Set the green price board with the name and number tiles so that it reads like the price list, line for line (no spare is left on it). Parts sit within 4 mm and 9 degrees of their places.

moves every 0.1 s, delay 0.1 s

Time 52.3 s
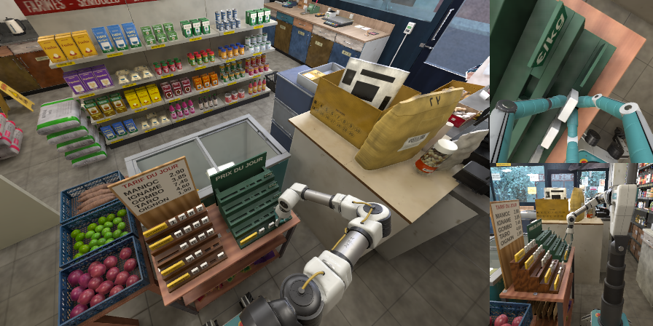C549 R548784378497600507551508414009t500487700i508506700m493506700e610665325

hold
hold
Rt500501500i500499500m500499500
Rt500501500i500500501m500500501
Rt500499500i501500500m499500500
Rt500499499i501500499m499500499
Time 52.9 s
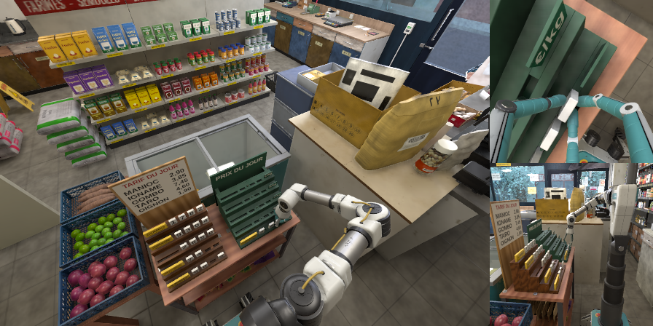C549 R548785378497600508551508414013t500485701i509508701m492508701e609665325

Rt500498499i502500499m498500499
R499499498t500498500i502501500m498501500
Rt500493500i508504500m492504500
R499497498t500494500m492503500
R499488498t500498500i505502500
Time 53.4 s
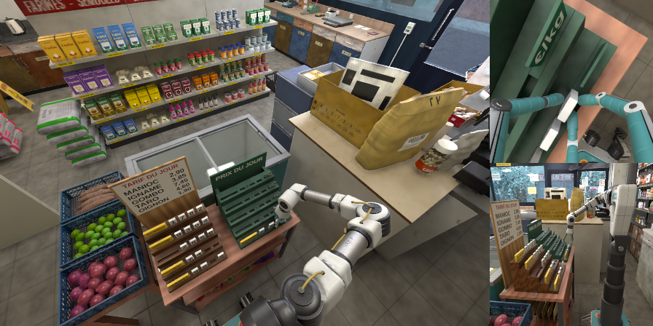C549 R548785378497600507551508414024t500479700i515510700m486510700e609665325

R498478498i501500500m498500500
R491466493i500499499
R482460485
R468465475
R456476465
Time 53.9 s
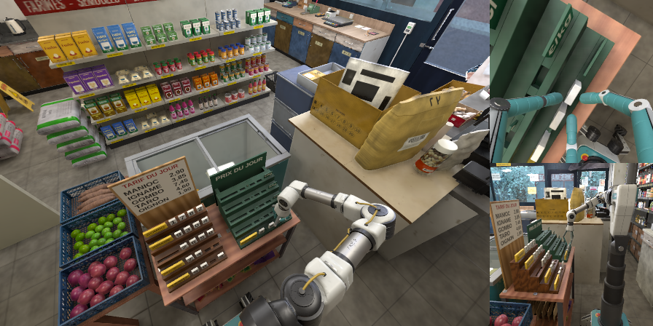C549 R545775376496600508550508414028t500479700i517510699m483511700e611663323

R446487460
R440493460501500500500
R438496460
R437498460e469509533
R437498460500500501500
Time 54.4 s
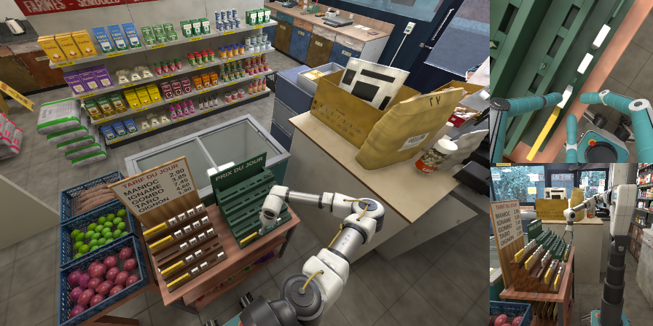C549 R521771360497600509551509414028t500479700i517510699m483511700e603666332

R437498461
R437498461
R437498461500500501500
R437498461e443513534
R437498461501500501500
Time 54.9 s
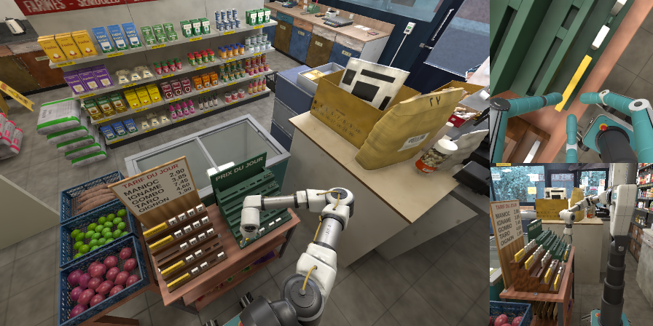C549 R499771346496600509550510414028t500479700i517510699m483511700e588670344

R437498461
R437498460
R437498460
R437498461501499501500e427516515
R437498461e426515510
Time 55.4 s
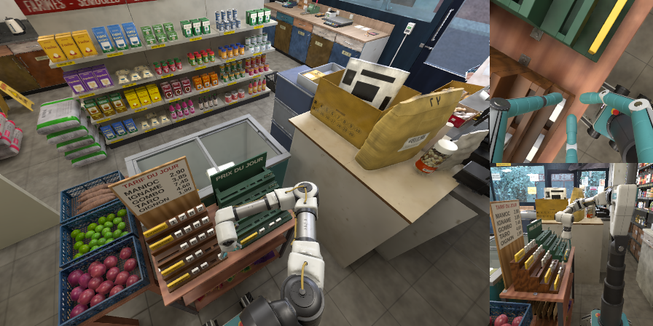C549 R472770330495599510551511414028t500479700i517510699m483511700e555679357

R437498461e425513505
R437498461e426514500
R437498460500500501500e427513495
R437498460
R437498461
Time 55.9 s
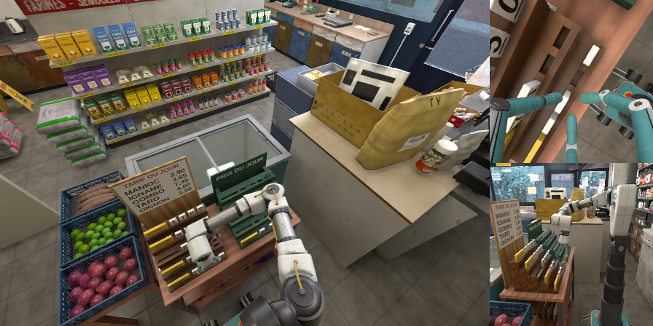C549 R450770317495599510551511415028t500479700i517510699m483511700e530683358

R437499462501500501500
R437501465
R440508469
R447517474
R462527480
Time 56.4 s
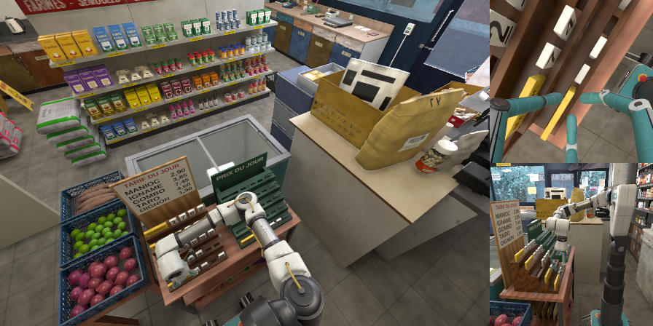C549 R426771304494599511551512415028t500479700i517510699m483511700e502688350

R477533487
R489532493
R495528497
R498519498
hold
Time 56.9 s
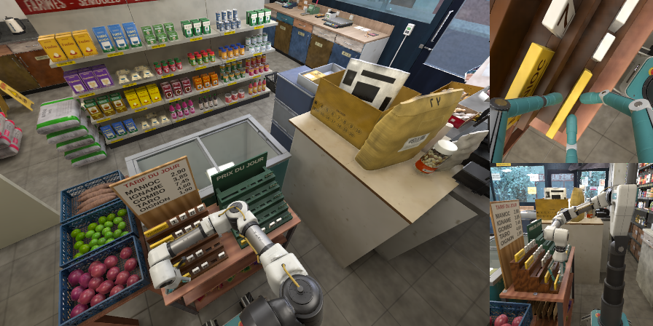C549 R419784300494599511551512415028t500479700i517510699m483511700e494695343

hold
R500500499
hold
hold
Rt500510500i491494501m510494500
hold
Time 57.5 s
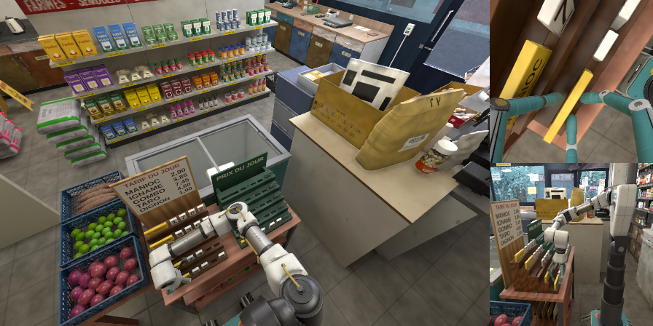C549 R418785300494599511551513415027t500480700i517510699m483510700e494696343

Ri492495500
Rt500506498i492495498m506495499
Rt500510497i489493496m508493498
Rt500513495i486491494m510491496
Rt500515494i486489493m512489494
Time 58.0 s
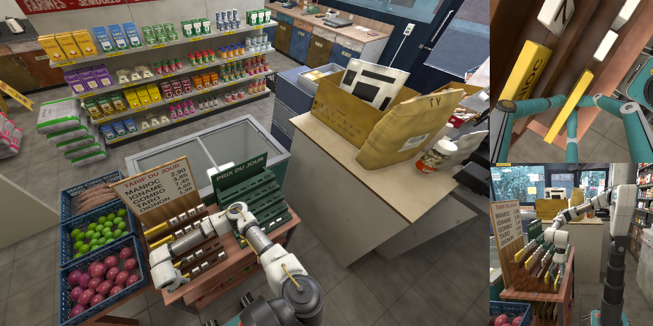C549 R418785300494599511551513415011t500486700i508507700m491506701e494696343

Rt500517493i487488493m512488493
Rt500518493i487486493m512487493
hold
hold
R500491499
R500482499
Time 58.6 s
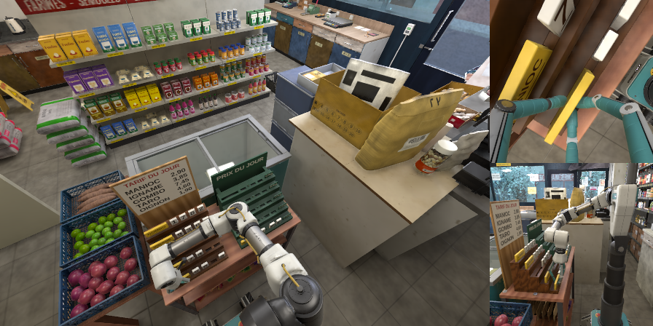C549 R418785300494599511551513415009t500487699i507506700m492506700e494696343

R501467499e500481508
R503455498
R508443499
R514436501
R524437510
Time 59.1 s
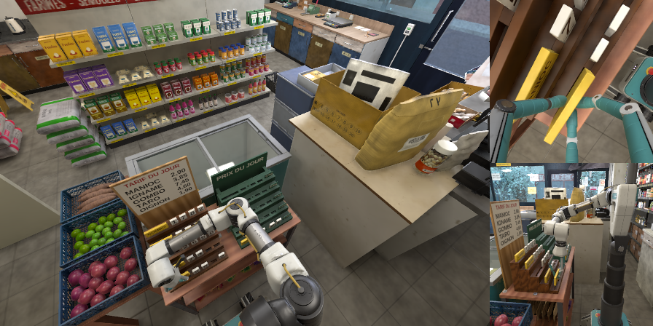C549 R419773300493599511551513415009t500487699i507506700m492506700e494689346

R535446520499500499500
R545463531
R552478539
R556489543
R557495544499500499500
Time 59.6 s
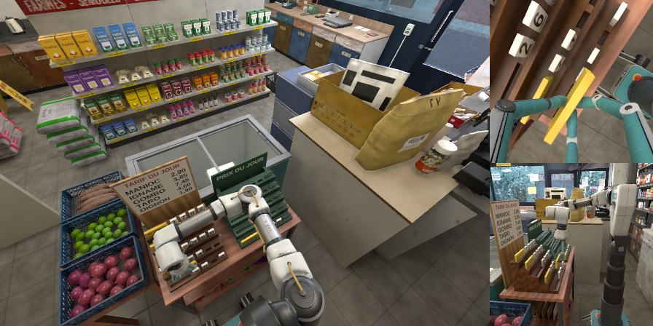C549 R433754309493599510551512415009t500487699i507506700m492506700e509679355

R558497545
R558498545e581488508
R558498545499500499500
R558498544
R558498545499500498500
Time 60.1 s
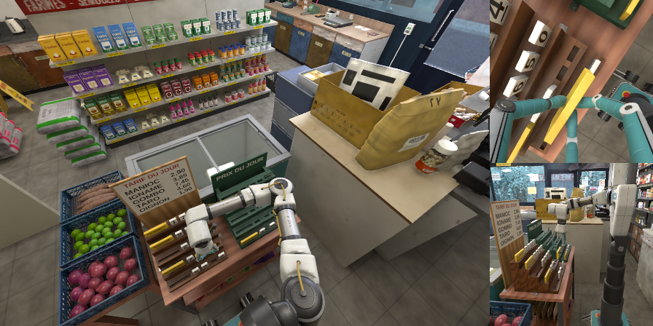C549 R455752327494599509551511415009t500487699i507506700m492506700e539675360

R558498545
R558498545
R558498545e574488477
R558499544e569487474
R557502544500500499500e561488473
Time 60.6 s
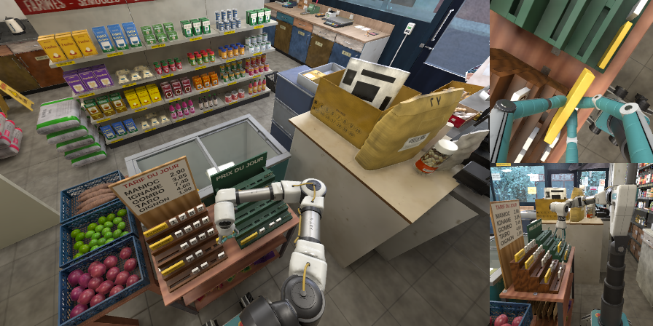C549 R478752345495600507551509414009t500487699i507506700m492506700e568671355

R549512541e551494475
R540522538e536498480
R527530527e520504487
R515534518
R507532508
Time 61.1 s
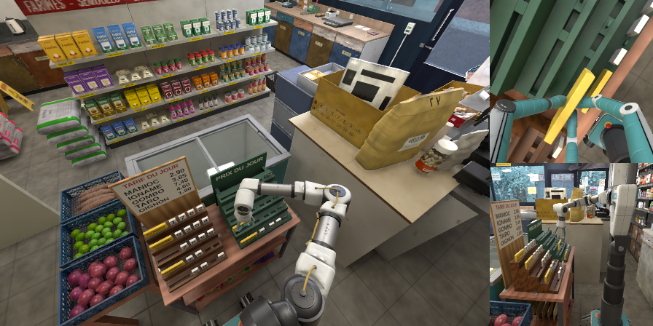C549 R496759362496600507551508414009t500487699i507506700m492506700e586669346

R502526503
R500517500500500500500
hold
hold
hold
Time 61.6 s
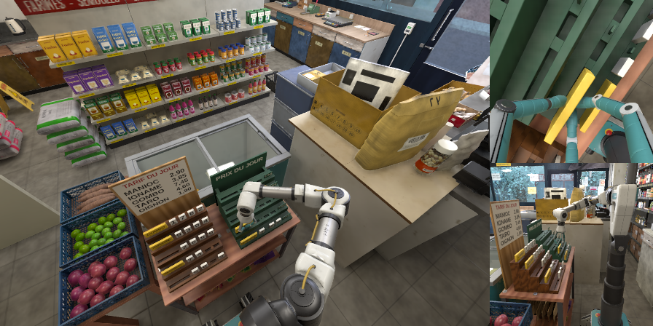C549 R498768364496600507551508414009t500487699i507506700m492506700e585672346

hold
hold
R500502499499499500500
R500506499498498500500
R500507499
R500505499
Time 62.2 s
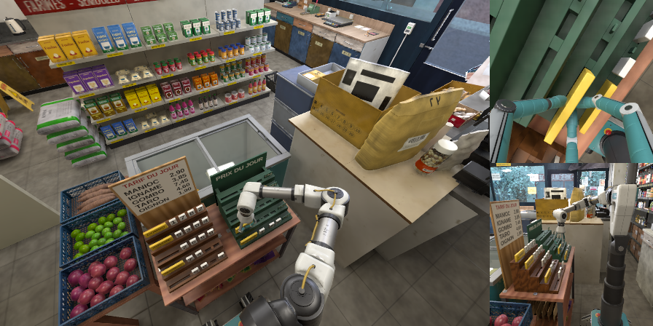C549 R498769364496600505552507415009t500487699i507506700m492506700e585672346

R500504499499500500500
R500504499
R500505499
R499506498
R499507498
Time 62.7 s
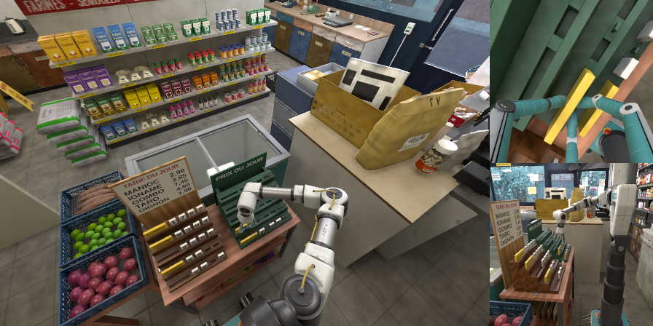C549 R498772364496600504552506415009t500487699i507506700m492506700e585673346

R500507498
R500505499
hold
hold
hold
Rt500501500i500499500m501499500
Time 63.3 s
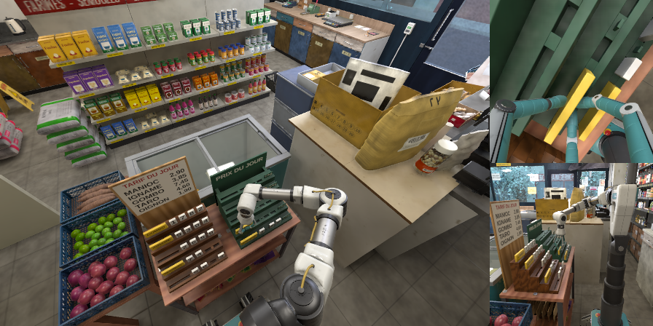C549 R498774364496600504552506415011t500486700i508507700m491507700e584674346

Rt500499500i500500501m500500501
Ri501500500m499500500
Rt500499499i501500499m499500499
Rt500499499i502500499m498500499
Rt500498500i502501500m498501500
Rt500493500i509504500m492504500
R500497498i508503500m493503500
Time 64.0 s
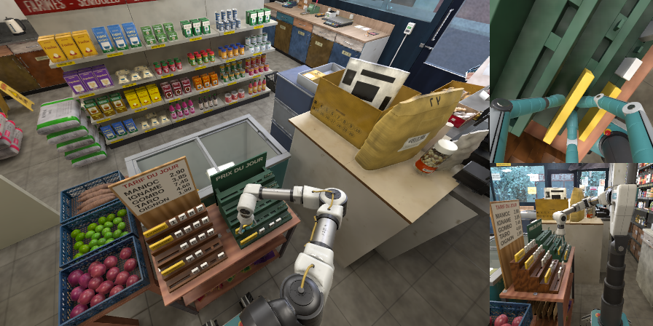C549 R498774364496600504552506415015t500483699i510508699m489508700e584674346

R500489498t500498500
R498479498i502500500
R492467494
R484461487501500500500
R471465476
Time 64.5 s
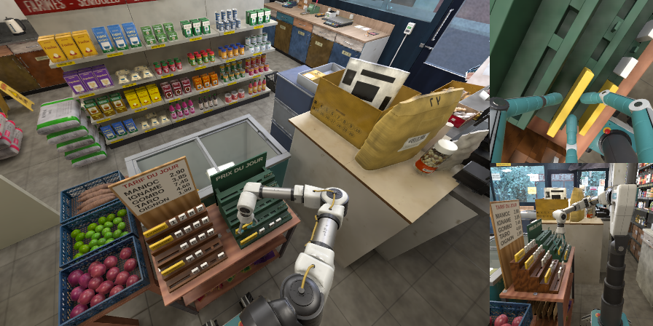C549 R497768363496600504552506415029t500479699i518511700m482511700e584672346

R459475466502500500500e472499516
R449486461e458503521
R443492460502501501500e449506522
R440495461
R440496461502501501500
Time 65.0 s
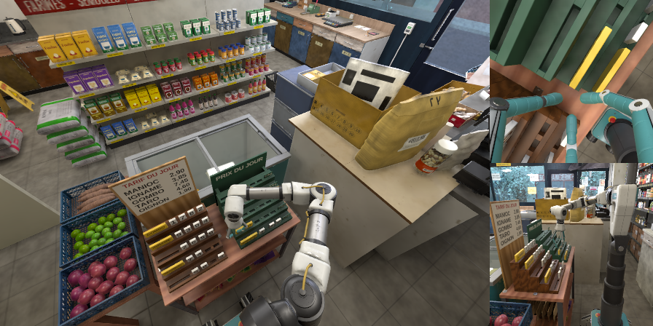C549 R482760352495600506552508415029t500479699i518511700m482511700e572672353

R439497461502500501500
R439497462502500501500
R439499464502500501500
R439501466502501501500e433508504
R443508470502501501500
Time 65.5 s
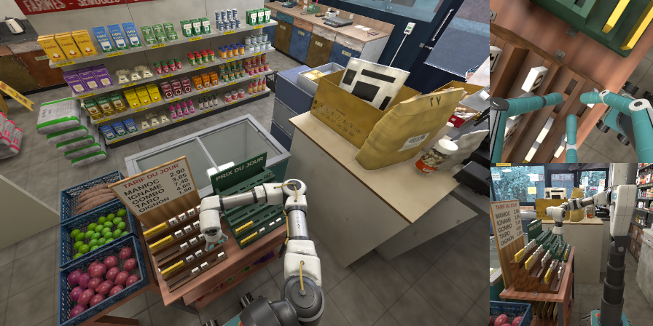C549 R458759338494599509551510415029t500479699i518511700m482511700e546677359

R451517475502500501500
R465527481
R479532488501500501500
R490531493
R497526497
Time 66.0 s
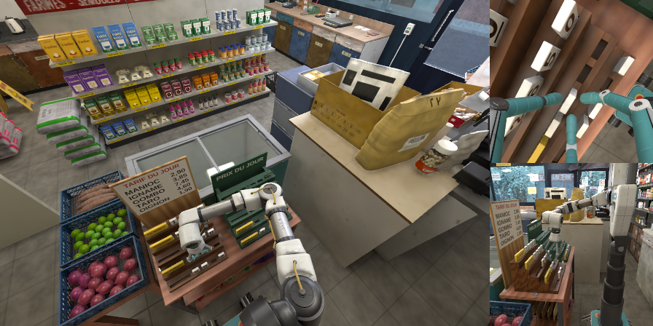C549 R441767329494599511551512415029t500479699i518511700m482511700e526683358

R499518498
hold
hold
hold
hold
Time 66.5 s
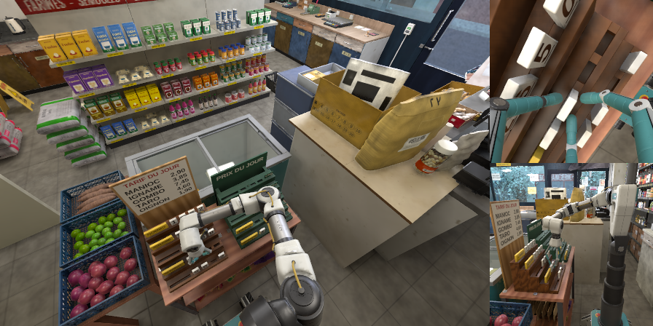C549 R440774329493599511551513415029t500479699i518511700m482511700e525686357

hold
Rt500510500i490494500m510494499
hold
Ri492495500m508495500
Rt500506500i493495499m507495500
Rt500509499i490492498m510492499
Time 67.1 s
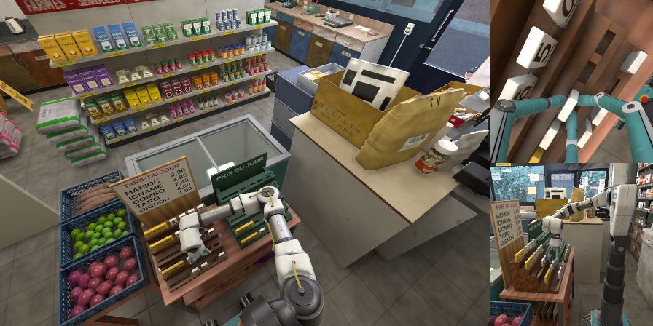C549 R440774329493599511551513415015t500485700i511507701m489507700e525686357

Rt500513497i488490496m512491497
Rt500515495i487489494m513489495
Rt500518493i487489493m512489494
R500500499i488488494m509490495
hold
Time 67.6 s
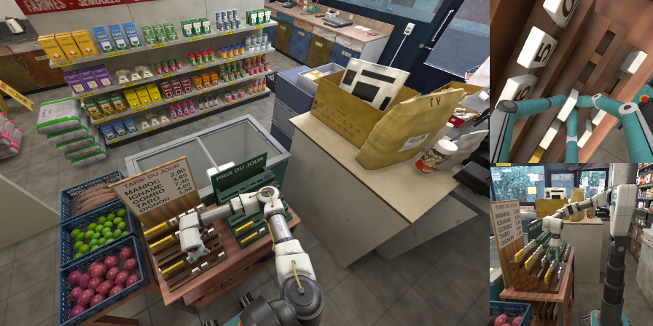C549 R440774329493599511551513415010t500487701i508506701m492506701e525686357

hold
R500492499
R500482499
R502467500
R508456501
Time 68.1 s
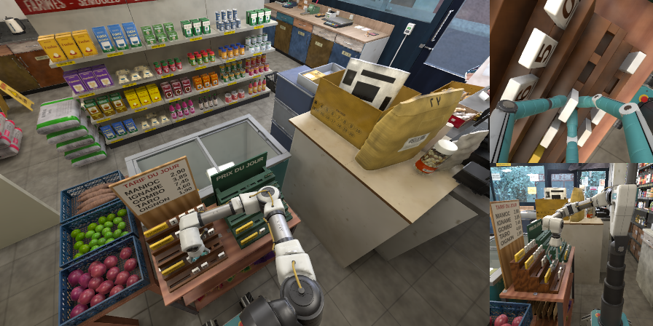C549 R440772329493599511551513415010t500487700i508507701m491507701e525686357

R522452507
R537455513499500500500
R550467522e561476505
R559480529499500499500
R562489534
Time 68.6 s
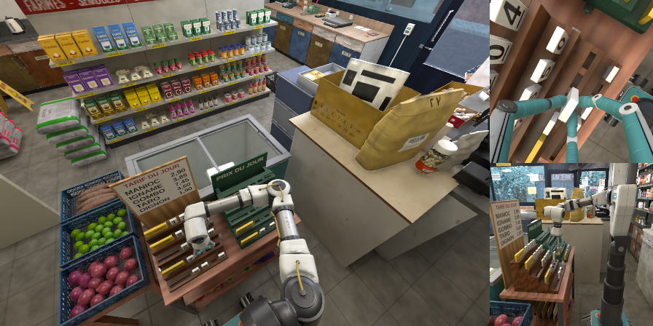C549 R452755334493599511551513415010t500487700i508507701m491507701e542675360

R563494536499500499500
R563496536499500499500
R564497536499500499500
R564497536499500498500
R563496536498500498500
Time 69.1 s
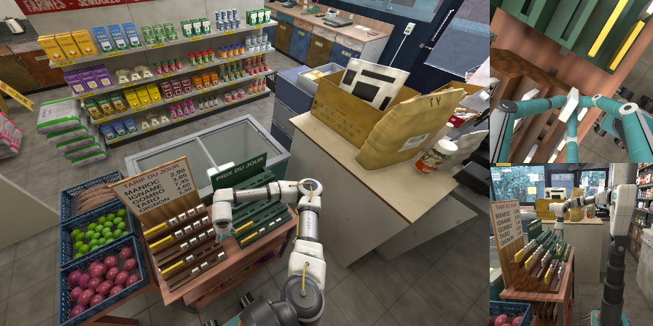C549 R474753347494599509551511415010t500487700i508507701m491507701e566672355

R563496537e563485470
R563497537
R564498537
R563501536499500499500
R555510535
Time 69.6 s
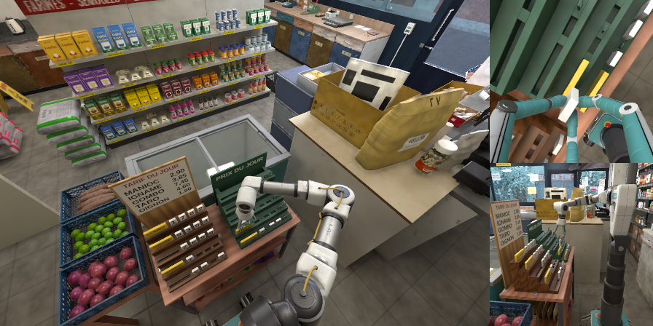C549 R502753364495600507551509414010t500487700i508507701m491507701e593666341

R545520532
R530529524
R518534515
R508532507
R503526502
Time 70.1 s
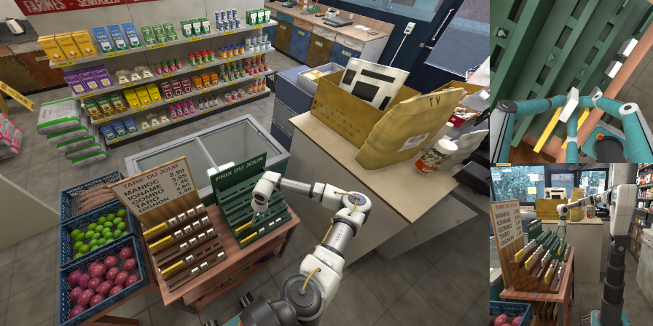C549 R515761374495600506551507414010t500487700i508507701m491507701e598667337

R500516500
hold
hold
hold
hold
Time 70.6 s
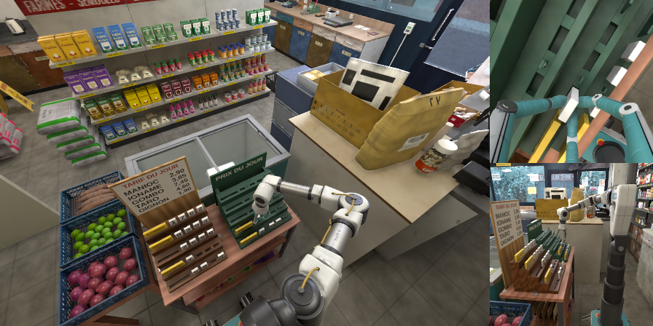C549 R516768375496600506551508414010t500487700i508507701m491507701e597669337

R499502499499500500500
R499504500497500501500
R500505500
R500505499
R500504498
R500504498
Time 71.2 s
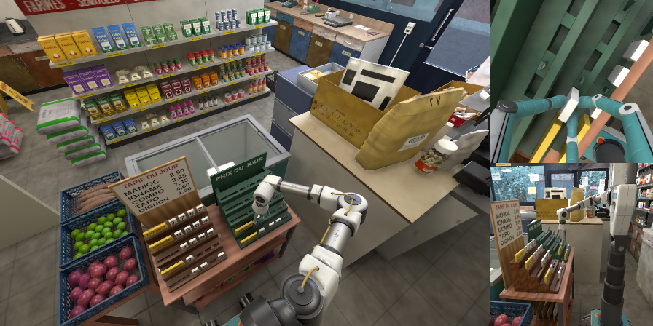C549 R516770375495600504551506414010t500487700i508507701m491507701e597669337

R499505499
R499507499
R499508498
R500507498
hold
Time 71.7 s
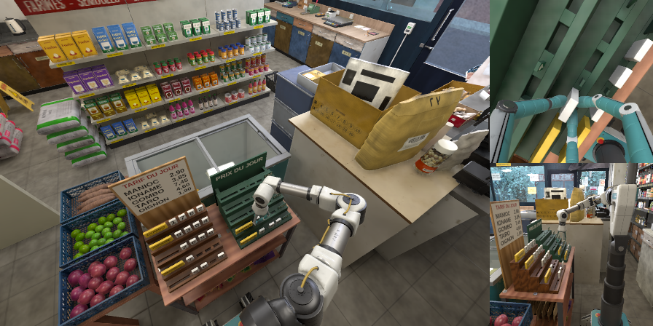C549 R516773375495600504551506414010t500487700i508507701m491507701e596670338

R500502499
hold
hold
Rt500501499i500498499m501498498
Rt500501500i500499500m500499500
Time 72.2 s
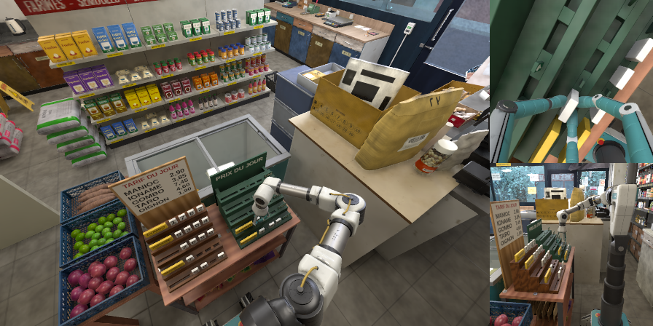C549 R516774375495600504551506414010t500487700i508507701m491507701e596671338

Rt500501500i501500500m500500501
Rt500500499m499500500
Rt500499500i501500500m499500500
Rt500498500i502501500m498501500
Rt500495500i506503500m494503500
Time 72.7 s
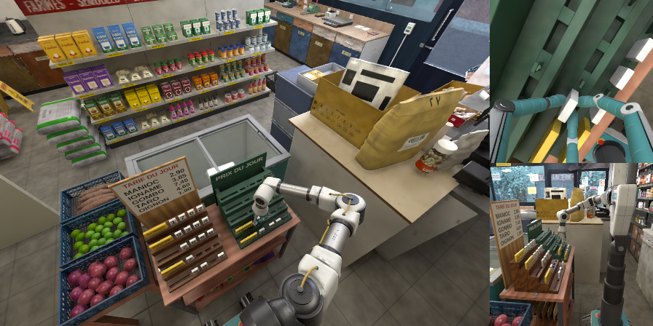C549 R516774375495600504551506414015t500484700i510508701m489508701e596671338

R499497498t500492499i509504499m491504499
R499488498t500495499i507502499m494502498
R498477498t500499500i503500499
R493466494m500499499
R484459488e499489502
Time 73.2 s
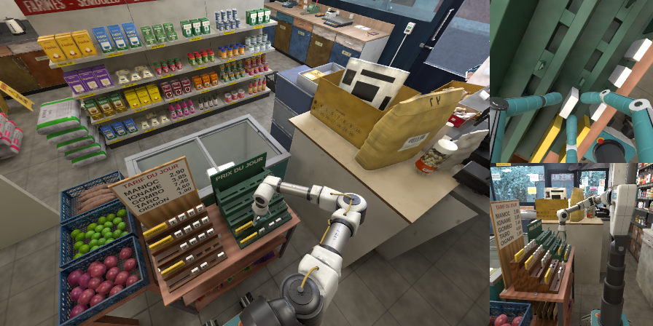C549 R516770375495600504551506414030t500478700i518511700m482511700e597670338

R469462480501499500500t500501500e490492509
R455469473e479496517
R444478470501500500500
R438484470502500500500
R436487471
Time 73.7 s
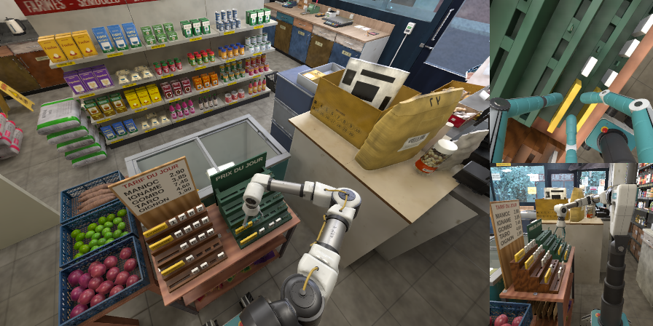C549 R502758367495600505551507414029t500480700i518511700m482511699e591668342

R434488472502500500500
R434489472502500501500
R434490472e442505524
R434490472502500501500e440502522
R434489472
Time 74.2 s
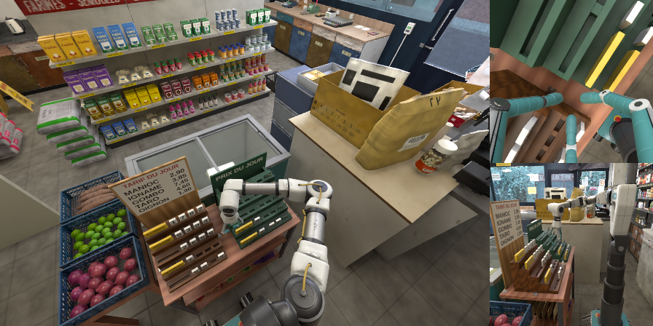C549 R476754357494600507551509415029t500480700i518511700m482510699e570671353

R434489472502500501500
R434490472
R434490474502500501500
R434493476
R439501478502500501500
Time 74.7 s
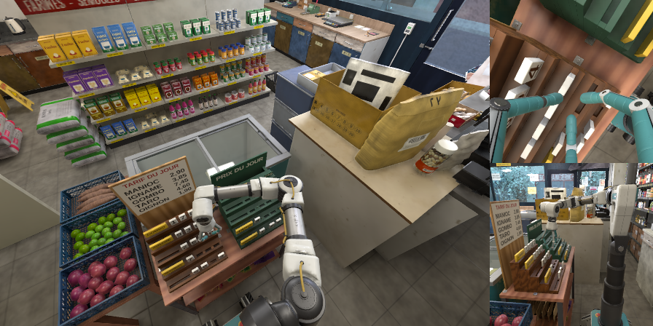C549 R451750347494599509551511415029t500480700i518511700m482510699e544672360

R446511480
R462522484
R477529489
R489530494
R496527497
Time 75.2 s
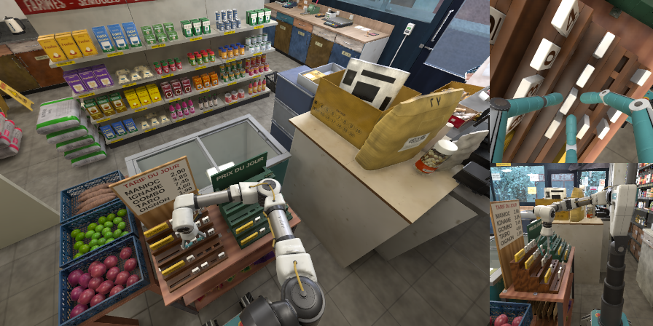C549 R434757341493599511551512415029t500480700i518511700m482510699e524676359

R499517498
hold
R499503498
hold
hold
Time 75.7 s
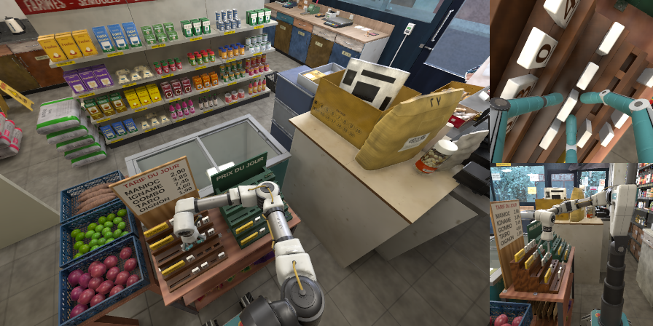C549 R433763341493599511551513415029t500480700i518511700m482510699e523680358

hold
Rt500509500i490494500m509495500
hold
Rt500507500i492495500m509495500
Rt500506499i493495499m508495500
Rt500509498i490493498m510493499
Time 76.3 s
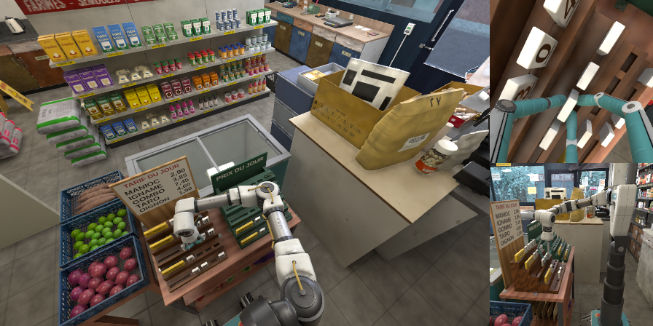C549 R433763341493599511551513415015t500485701i511507701m489507700e523680358

Rt500512496i487490496m512491497
Rt500515495i486489494m513489495
Rt500518494i487489494m511489494
Rt500519493i488488494m509489495
hold
